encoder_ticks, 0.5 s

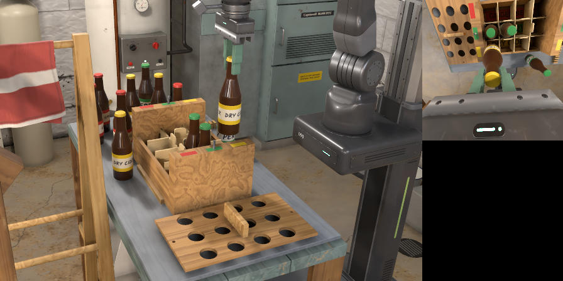R joints -16 19 85 0 77 16, 490 54 355, 0 0 -100, 0 -100 0, 29. Torso joints 528. Base. Camera 1050 1099 741, -39 -81 -44, -90 43 3
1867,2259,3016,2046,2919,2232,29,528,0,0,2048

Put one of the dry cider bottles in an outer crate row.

1868,2292,3071,2046,2830,2231,19,528,0,0,2048
